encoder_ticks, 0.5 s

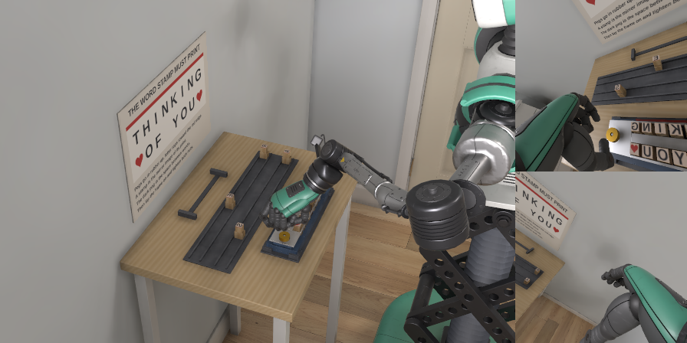R joints -2 138 41 109 118 -68 47, 442 -179 1277, 0 0 -100, 100 0 0, 96, tips 15 -12 123, 21 106 124, 4 106 125, -13 107 122, -28 104 102. L joints 100 84 -114 131 38 -74 94, 426 339 912, 2 1 -100, -83 -56 -3, 18, tips 17 -24 106, 17 -70 108, 6 -44 74, -9 -40 66, -21 -39 60. Torso joints 278. Base. Camera 45 1426 1939, 30 -74 -60, -92 -38 0
2026,3618,2509,3292,3389,1279,2583,96,15,-12,123,21,106,124,4,106,125,-13,107,122,-28,104,102,3188,3002,755,3538,2481,1204,3112,18,17,-24,106,17,-70,108,6,-44,74,-9,-40,66,-21,-39,60,278,0,0,2048

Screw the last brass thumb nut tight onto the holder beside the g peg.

2026,3617,2509,3292,3390,1279,2583,96,15,-12,123,21,106,124,4,106,125,-13,107,122,-28,104,102,3160,2973,732,3515,2444,1213,3160,18,17,-24,106,17,-70,108,6,-44,74,-10,-40,66,-21,-39,59,278,0,0,2048
